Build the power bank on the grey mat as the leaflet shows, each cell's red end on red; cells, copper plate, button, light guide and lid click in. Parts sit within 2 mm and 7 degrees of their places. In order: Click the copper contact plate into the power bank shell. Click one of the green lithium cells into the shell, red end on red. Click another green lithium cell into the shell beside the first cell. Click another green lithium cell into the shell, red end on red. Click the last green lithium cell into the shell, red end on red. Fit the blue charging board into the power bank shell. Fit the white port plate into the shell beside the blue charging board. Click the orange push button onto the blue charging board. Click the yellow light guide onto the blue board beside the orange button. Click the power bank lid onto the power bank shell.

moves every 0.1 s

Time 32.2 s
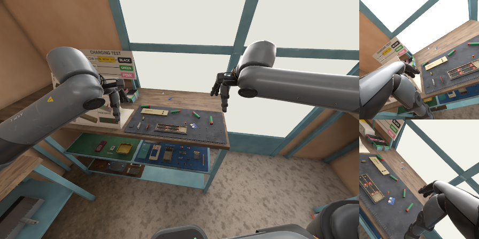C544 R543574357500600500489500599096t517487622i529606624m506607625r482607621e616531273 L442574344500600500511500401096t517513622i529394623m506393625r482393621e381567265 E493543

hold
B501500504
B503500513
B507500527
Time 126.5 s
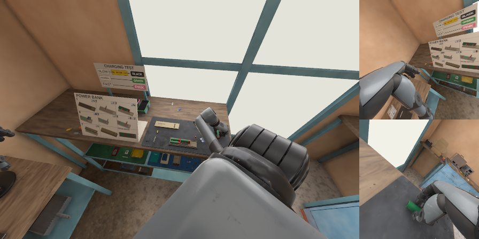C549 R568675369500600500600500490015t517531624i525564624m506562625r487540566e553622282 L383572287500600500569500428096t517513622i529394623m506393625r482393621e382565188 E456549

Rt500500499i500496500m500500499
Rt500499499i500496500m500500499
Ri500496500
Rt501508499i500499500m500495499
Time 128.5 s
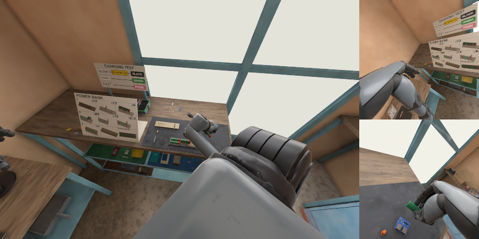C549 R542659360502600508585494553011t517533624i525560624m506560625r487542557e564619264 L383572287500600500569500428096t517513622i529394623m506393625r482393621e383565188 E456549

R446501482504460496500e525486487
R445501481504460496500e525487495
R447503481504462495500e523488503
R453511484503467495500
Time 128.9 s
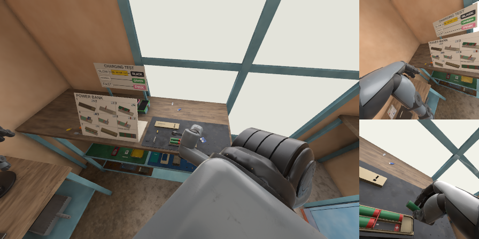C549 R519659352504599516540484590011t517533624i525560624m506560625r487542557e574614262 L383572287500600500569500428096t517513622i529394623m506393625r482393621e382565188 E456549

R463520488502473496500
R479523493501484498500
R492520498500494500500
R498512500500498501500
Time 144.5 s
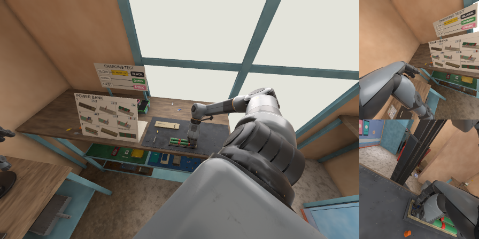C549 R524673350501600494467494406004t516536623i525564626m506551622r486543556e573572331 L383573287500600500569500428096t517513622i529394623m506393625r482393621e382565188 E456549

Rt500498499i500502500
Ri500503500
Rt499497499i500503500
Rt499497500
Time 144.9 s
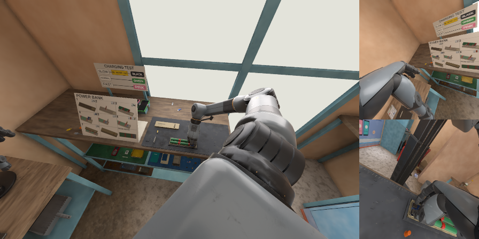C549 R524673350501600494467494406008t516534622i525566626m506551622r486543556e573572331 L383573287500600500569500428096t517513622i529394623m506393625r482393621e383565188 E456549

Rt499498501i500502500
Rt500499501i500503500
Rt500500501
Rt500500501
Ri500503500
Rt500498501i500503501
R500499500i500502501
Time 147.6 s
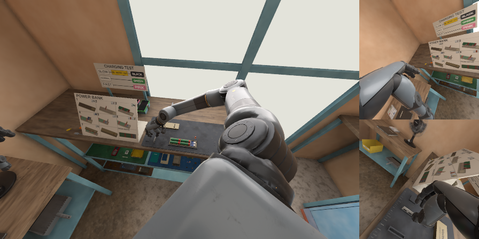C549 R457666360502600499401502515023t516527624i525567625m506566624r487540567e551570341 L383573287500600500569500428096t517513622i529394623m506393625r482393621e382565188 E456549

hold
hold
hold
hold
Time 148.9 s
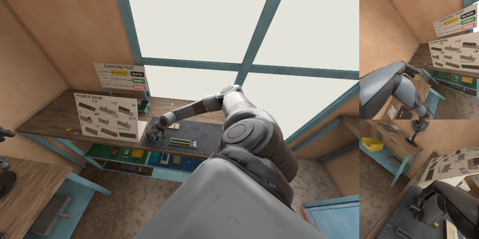C549 R457674358501600500401501515013t517533623i525562625m506562624r487540566e550575340 L383573287500600500569500428096t517513622i529394623m506393625r482393621e383565188 E456549

Rt500502501i500497501m500497501
Rt500504500i499494500m500495500
Rt500504500
Rt500505500i499493500m500495500
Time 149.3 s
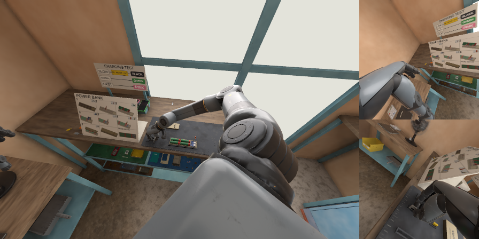C549 R457674358501600500401501515004t517537623i524557625m506557625r487540567e550575340 L383573287500600500569500428096t517513622i529394623m506393625r482393621e383565188 E456549

Rt500504500i499494500m500495500
Rt500504500m500495500
Rt500504498i500496498m500498499
Rt501512495i499493497m500496497r500500498
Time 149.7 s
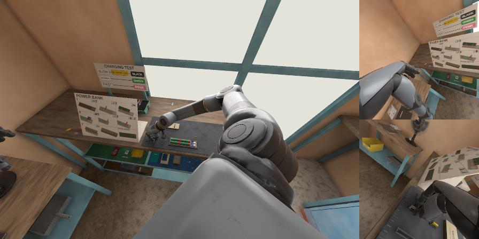C549 R457674358501600500401501515000t517538624i524553625m506554625r487540567e550575340 L383573287500600500569500428096t517513622i529394623m506393625r482393621e383565188 E456549

Rt502519492i499490495m500493495r500500497
R500498500t503520493
R500489500i499489496r500500497
R502479500t503518493r500500497
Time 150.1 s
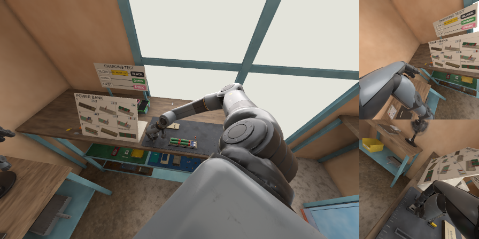C549 R457671358501600500401501515000t516540623i524554625m506554624r487540563e550574340 L383573286500600500569500428096t517513622i529394623m506393625r482393621e383565188 E456549

R514469499501500501500i499488495m500492496r500500497
R527466496501500502500r500500497
R537477495502500504500
R544491494502500505500r500501497
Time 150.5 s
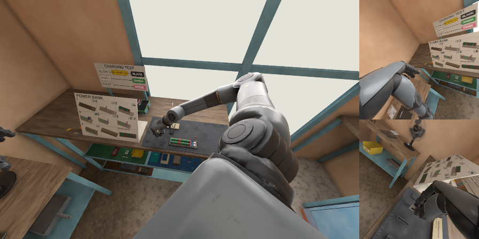C549 R469660356497600503401496515000t516540623i524553625m506554624r487540560e562563339 L383573287500600500569500428096t517513622i529394623m506393625r482393621e383565188 E456549

R545499494501500505500
R541501495502500504500
R537501496502500503500r500501499
R534501496502500504500
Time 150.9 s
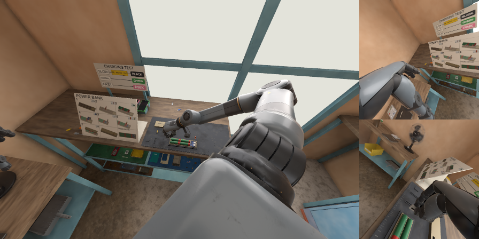C549 R486659354491599505402490515000t516540623i524553625m506554624r487542557e580563328 L383573286500600500569500428096t517513622i529394623m506393625r482393621e382565188 E456549

R536501496502500504500
R540501496502500504500
R542500496502500504500
R546501495503501505500
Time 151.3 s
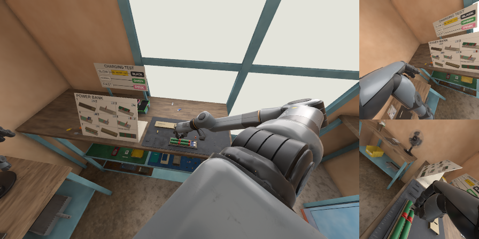C549 R502659351484598508402483514000t516540623i524553625m506554624r487542557e594568311 L383573287500600500569500428096t517513622i529394623m506393625r482393621e382565188 E456549

R555501495503501505500
R560504495503501505500
R555512495503500505500
R541520495503500504500
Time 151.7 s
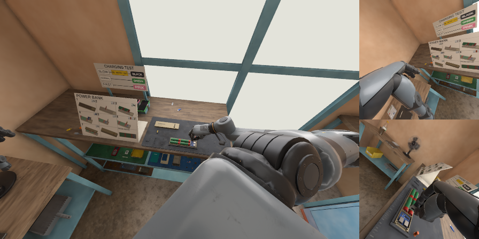C549 R524662349476596512404475513000t516540623i524553625m506554624r487542557e604574288 L383573287500600500569500428096t517513622i529394623m506393625r482393621e382565188 E456549

R523522498
R508518500
R501510501
hold
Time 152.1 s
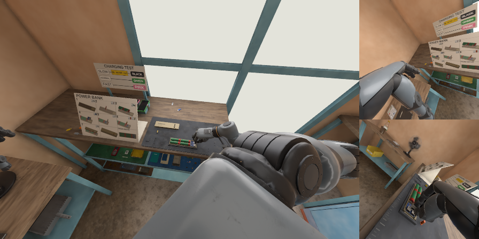C549 R528668348475596513404474513000t516540623i524553625m506554624r487542557e603580282 L383573286500600500569500428096t517513622i529394623m506393625r482393621e383565187 E456549

R501500499
hold
hold
hold
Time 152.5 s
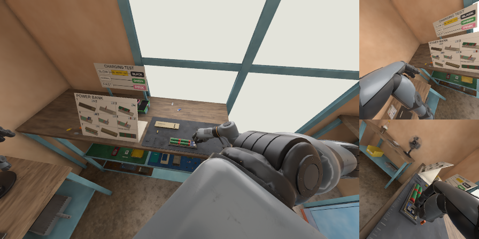C549 R528668348476596513404474513000t516540623i524553625m506554624r487542557e603579283 L383573287500600500569500428096t517513622i529394623m506393625r482393621e382565188 E456549

hold
R500501500
R500503500500501501500
R500505499500501502500
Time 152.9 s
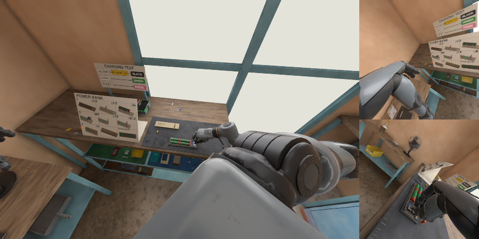C549 R528669348475596513405473514000t516540623i524553625m506554624r487542557e603580282 L383573287500600500569500428096t517513622i529394623m506393625r482393621e383565188 E456549

R500505499500501503500
R500505499
R500505500501500500500
R500504499
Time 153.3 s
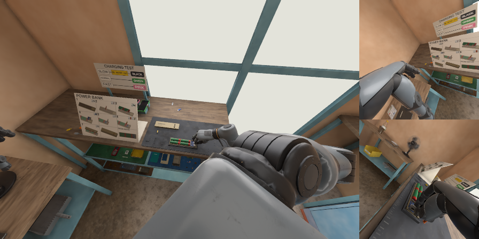C549 R528671348473595514405471514000t516540623i524553625m506554624r487542557e602583281 L383573287500600500569500428096t517513622i529394623m506393625r482393621e382565188 E456549

R500502499502500500500
R501501499502498500500
R501501499501496500500
R501501500500495500500
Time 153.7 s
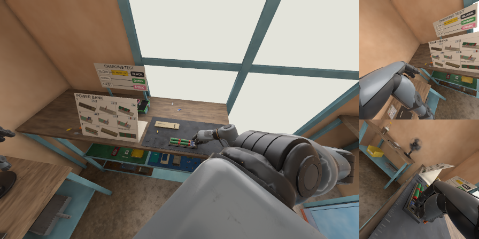C549 R528672348472595514405471510000t516540623i524553625m506554624r487542557e602584280 L383573287500600500569500428096t517513622i529394623m506393625r482393621e382565188 E456549

R501501501499495500500
R501501500
R500500498499500500500t504518493m500493497r500501499
R499500498495502500500
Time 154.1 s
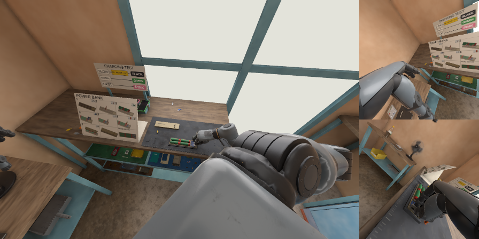C549 R528672347472595512405471508000t517540623i524554625m506554624r486543557e602583282 L383573286500600500569500428096t517513622i529394623m506393625r482393621e383565188 E456549

R499502501490502501500
R500502502490502501500
R501501501494503501500
R501501500498505500500
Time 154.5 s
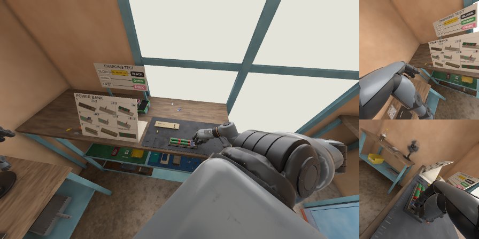C549 R528672348471596502406471515000t517540623i524553625m506554624r486543556e601583286 L383573286500600500569500428096t517513622i529394623m506393625r482393621e383565187 E456549

R501502499500507499500
R500501500500505496500
R498501500499501492500
R497501500499499491500
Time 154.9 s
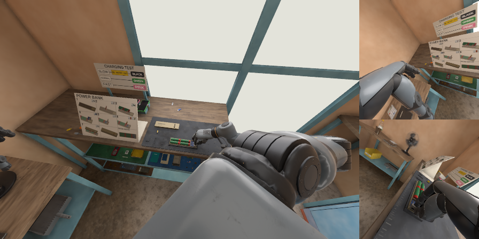C549 R528673348479598503404479520000t517540623i524553625m506554624r486543556e602580287 L383573287500600500569500428096t517513622i529394623m506393625r482393621e382565188 E456549

R497501501498498491500
R496500501498498492500
R496500501499498492500
R498500500499498494500
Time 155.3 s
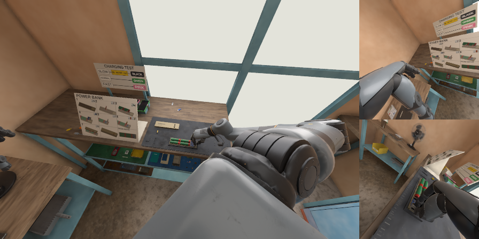C549 R527673348491600501402491517000t517540623i524553625m506554624r486543556e601573296 L383573287500600500569500428096t517513622i529394623m506393625r482393621e382565188 E456549

hold
hold
hold
hold
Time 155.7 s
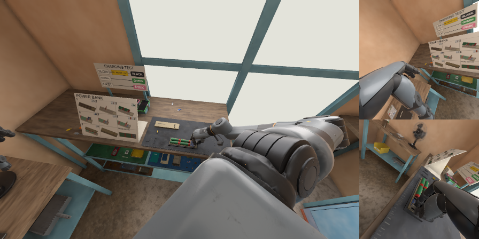C549 R527673348492600500402492517000t517540623i524553625m506554624r486543556e601572298 L383573287500600500569500428096t517513622i529394623m506393625r482393621e382565188 E456549

Rt502512495i499492497m500495497
Rt500503499i500498499m500499499
Rt500499500i500501500m500501500
Rt500499500i500502500m500502500
Rt500498500i500502500m500502500
Rt500498500i500502500m500502500
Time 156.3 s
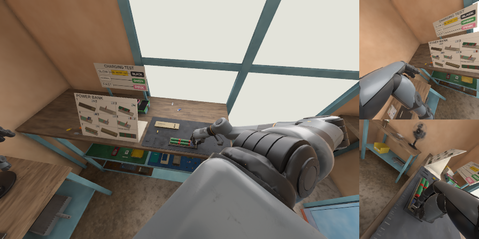C549 R527673348492600500402492517002t517538623i524556625m506556624r486543556e601572298 L383573287500600500569500428096t517513622i529394623m506393625r482393621e382565188 E456549

Rt500494500i501507500m500505500r500499502
Rt500495500i501506500r500499505
Rr500500506
Rr500499505
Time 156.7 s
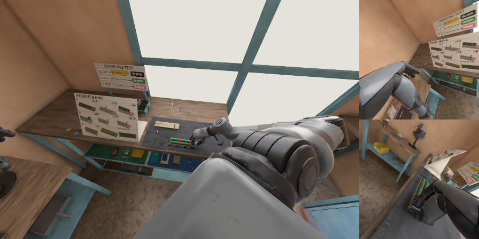C549 R527673348492600500402492517012t516533623i525562625m506561624r487542561e601572298 L383573287500600500569500428096t517513622i529394623m506393625r482393621e383565188 E456549

Rr500499505
hold
R500498500r500499503
R500492500e502498497
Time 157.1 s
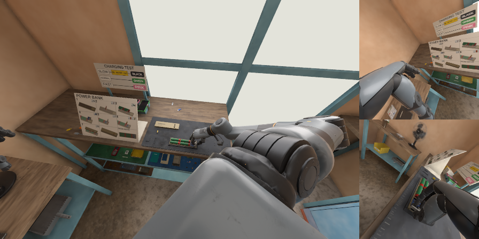C549 R527673348492600500402492517013t516532623i525562625m506561624r487541566e601572298 L383573287500600500569500428096t517513622i529394623m506393625r482393621e382565188 E456549

R500485502500502500500e504491497
R501478507500507499500e505478502
R502476514499514498500e503473507
R503486524498524496500
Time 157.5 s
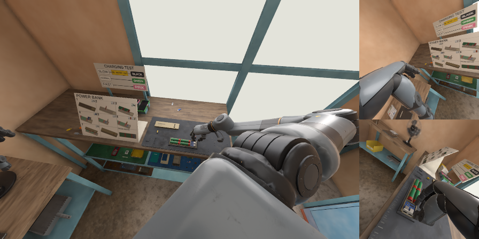C549 R528664352493600500404494528013t516532623i525562625m506561624r487540566e603564299 L383573287500600500569500428096t517513622i529394623m506393625r482393621e382565188 E456549

R504496530498530495500
R504502529499529496500
R503505524499523497500
R502508515500515498500
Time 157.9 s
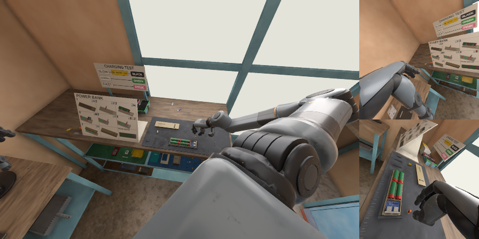C549 R530665363499600499423500564013t516532623i525562625m506561624r487540566e598556308 L383573286500600500569500428096t517513622i529394623m506393625r482393621e383565187 E456549

R502509508501509498500
hold
hold
hold
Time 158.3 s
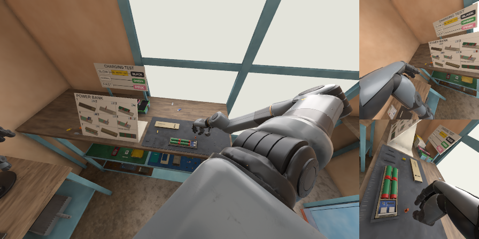C549 R530667365501600500428501570013t516532623i525562625m506561624r487540566e597556311 L383573287500600500569500428096t517513622i529394623m506393625r482393621e382565188 E456549

hold
hold
R497509497t500498500i500501499m500502500
R494517494
R495518495i500501500
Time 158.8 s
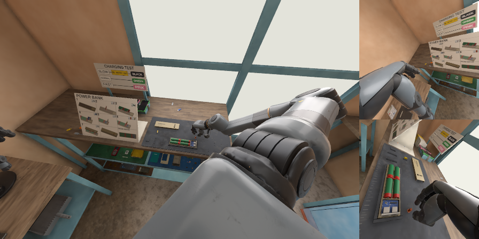C549 R529671364501600500428501569015t516531623i525563624m506563624r487540566e596560311 L383573287500600500569500428096t517513622i529394623m506393625r482393621e383565188 E456549

R498516498
R499510499
hold
hold
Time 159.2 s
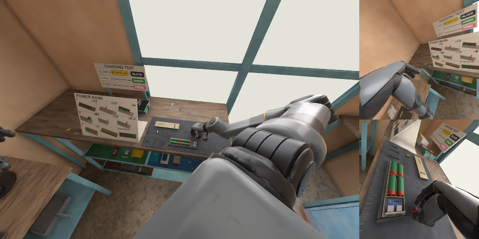C549 R528675364501600500428501569016t516530623i525563625m506563624r487540566e596564311 L383573287500600500569500428096t517513622i529394623m506393625r482393621e382565188 E456549

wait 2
Rt500502500i500497500m500498500
Rt500504500i499495500m500495500
Rt500504500i499494500
Rt500504500i499494500m500495500
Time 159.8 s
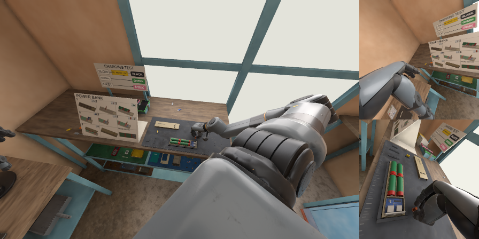C549 R528675364501600500428501569009t516534623i525559625m506559624r487540566e596564311 L383573287500600500569500428096t517513622i529394623m506393625r482393621e383565188 E456549

Rt500504500i499494500m500495500
Rt500504500i499494499m500495500
Rt500499500i500498499m500495500
Rt501502499i500497499m500500499
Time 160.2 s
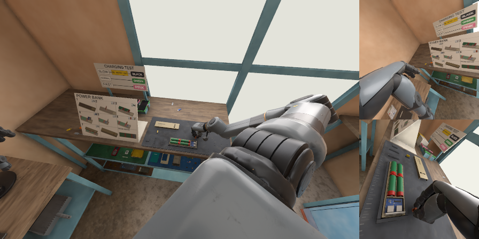C549 R528675364501600500428501569002t516535624i524555625m506553625r487540566e596564311 L383573287500600500569500428096t517513622i529394623m506393625r482393621e383565188 E456549

Rt502507498i500495499m500499499r500500498
Rm500500499r500500497
Rt501507498
Ri500494498m500499500r500500497
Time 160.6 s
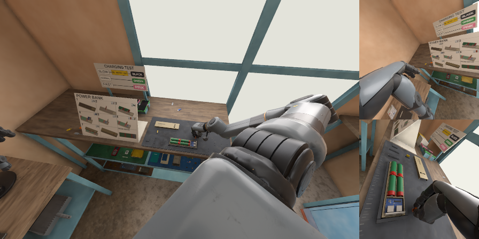C549 R528675364501600500428501569001t516537623i524555626m506553623r487540564e596564311 L383573287500600500569500428096t517513622i529394623m506393625r482393621e383565188 E456549

Rr500500497
hold
Rt502504499r500500497
Rt502503499i500495498m500501500r500501498
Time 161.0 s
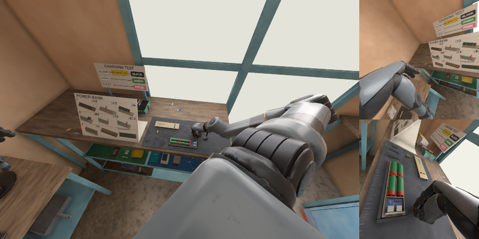C549 R528675364501600500428501569000t516537623i524555626m506552624r487540561e596564311 L383573287500600500569500428096t517513622i529394623m506393625r482393621e383565188 E456549

R500498500r500501499
R500490500r500501501
R500480500500502500500
R498472496501510500500
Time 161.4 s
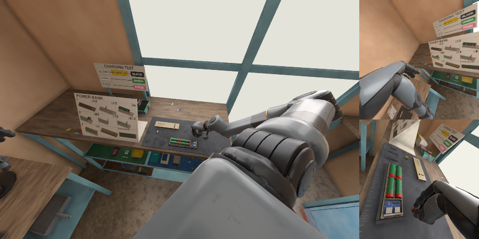C549 R528670364501600500429501570001t516536623i524554625m506553624r487541560e596560311 L383573286500600500569500428096t517513622i529394623m506393625r482393621e382565187 E456549

R495470491502519499500e491459513
R491481485502529499500
R490494483503536499500
R492500482503539499500t501505499
